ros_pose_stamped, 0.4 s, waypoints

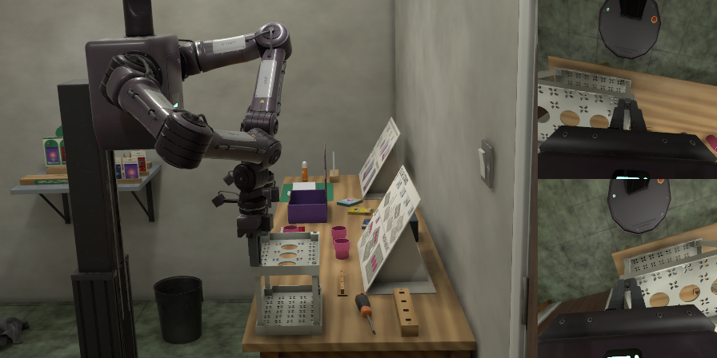R 337 -193 192, 0 0 -100, 19 98 0, 10. L 337 42 195, 0 0 -100, -9 100 0, 10. Base. Camera 537 -1834 787, -9 97 -23, 100 8 -5
right_pose: {position: {x: 0.3370, y: -0.1931, z: 0.1919}, orientation: {x: 0.095, y: 0.995, z: -0.001, w: 0.000}}
right_gripper: {position: 0.0099}
left_pose: {position: {x: 0.3365, y: 0.0419, z: 0.1951}, orientation: {x: -0.046, y: 0.999, z: 0.000, w: 0.001}}
left_gripper: {position: 0.0096}
base: {forward: 0.0000, left: 0.0000, turn_left: 0.000}

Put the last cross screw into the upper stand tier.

right_pose: {position: {x: 0.3386, y: -0.1919, z: 0.1914}, orientation: {x: 0.209, y: 0.978, z: 0.002, w: 0.001}}
right_gripper: {position: 0.0209}
left_pose: {position: {x: 0.3365, y: 0.0411, z: 0.1935}, orientation: {x: 0.078, y: 0.997, z: -0.001, w: -0.002}}
left_gripper: {position: 0.0206}
base: {forward: 0.0000, left: -0.0001, turn_left: 0.000}
